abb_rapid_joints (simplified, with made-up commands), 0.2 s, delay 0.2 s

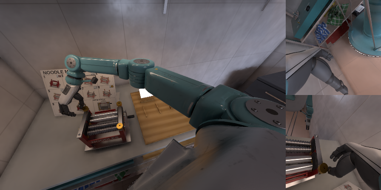R joints 91 8 -82 48 115 -76 -69, 561 0 971, 0 0 -100, -25 97 0, 28, tips 13 30 123, 24 73 126, 6 73 126. L joints -55 20 0 110 0 -35 1, 25 337 610, -38 27 -89, -88 21 43, 96, tips 15 12 123, 21 -106 124, 4 -106 125. Torso joints 299. Base. Head -41 45. Camera 133 -53 1357, 54 -47 -70, -66 -75 0
T_ROB_R: MoveAbsJ [91.2,7.7,-82.3,47.7,115.0,-75.9,-68.8], v10, fine, tool0;
T_ROB_R: g_MoveTo 28.3;
T_ROB_R: Set_thumb [12.6,30.0,122.7];
T_ROB_R: Set_index [23.7,73.3,125.7];
T_ROB_R: Set_middle [6.4,73.4,125.9];
T_ROB_L: MoveAbsJ [-55.0,20.4,-0.3,110.2,-0.3,-35.3,1.0], v10, fine, tool0;
T_ROB_L: g_MoveTo 96.0;
T_ROB_L: Set_thumb [15.2,12.0,123.1];
T_ROB_L: Set_index [21.2,-105.7,124.2];
T_ROB_L: Set_middle [4.1,-106.2,125.3];
Set_torso [298.6];
Set_base [0.0,0.0,0.0];
Set_head [-41.3,44.6];

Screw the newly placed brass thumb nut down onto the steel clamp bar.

T_ROB_R: MoveAbsJ [91.4,13.3,-83.8,53.8,116.7,-75.9,-69.5], v150, fine, tool0;
T_ROB_R: g_MoveTo 39.0;
T_ROB_R: Set_thumb [13.7,19.3,124.1];
T_ROB_R: Set_middle [6.4,73.3,125.9];
T_ROB_L: MoveAbsJ [-54.8,20.5,-0.3,109.9,-0.2,-35.2,1.0], v10, fine, tool0;
T_ROB_L: Set_thumb [15.1,12.0,123.1];
Set_torso [299.4];
Set_base [-0.2,-0.2,0.0];
Set_head [-41.1,44.5];
